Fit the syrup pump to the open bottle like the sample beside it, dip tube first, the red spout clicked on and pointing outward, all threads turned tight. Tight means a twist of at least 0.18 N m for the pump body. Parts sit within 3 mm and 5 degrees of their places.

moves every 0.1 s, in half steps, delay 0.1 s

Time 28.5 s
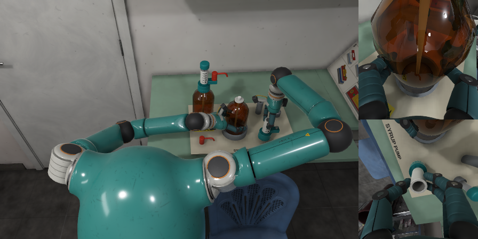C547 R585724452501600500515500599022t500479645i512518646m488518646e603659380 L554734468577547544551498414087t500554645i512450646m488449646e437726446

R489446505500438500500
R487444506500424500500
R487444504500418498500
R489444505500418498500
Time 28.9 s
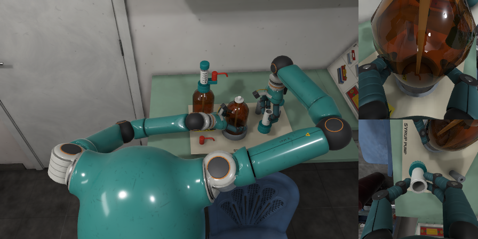C547 R583713453500600500472500596022t500479645i512518646m488518646e602658381 L554734468577547544551498414087t500554645i512450646m488449646e437726446

R489446505500418500500
R487444506500416500500e490482513
R489444507500418500500e490480515
R487444504500418500500e490482515
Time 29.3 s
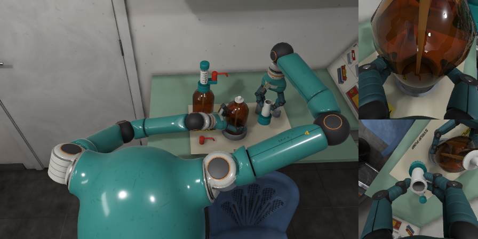C547 R580699455501600500416501554022t500479645i512518646m488518646e600654384 L554734468577547544550498414087t500554645i512450646m488449646e437726446

R487448506500418500500
R485448508500418498500
R479448509500418498500
R472452512500418500500
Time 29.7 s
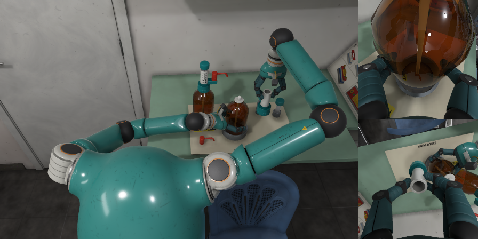C547 R578688456501600500400501503022t500479645i512518646m488518646e598651387 L554734468577547544550498414087t500554645i512450647m488449646e437726446

R468458516500418500500
R463464519500418500500e480480529
R457472520500418500500e477478531
R453480522500418498500e477484531
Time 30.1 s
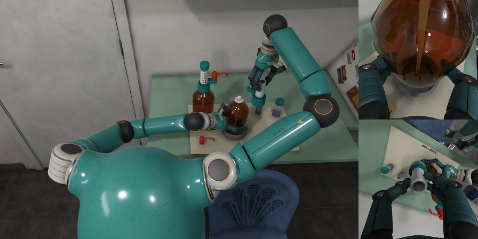C547 R571679459501600500417500444022t500479645i512518646m488518646e594648394 L554734468577547544550498414087t500554645i512450647m488449646e437726446

R453490522502418498500e479488531
R455494520502418500500
R463498517500418500500
R472504514500420500500
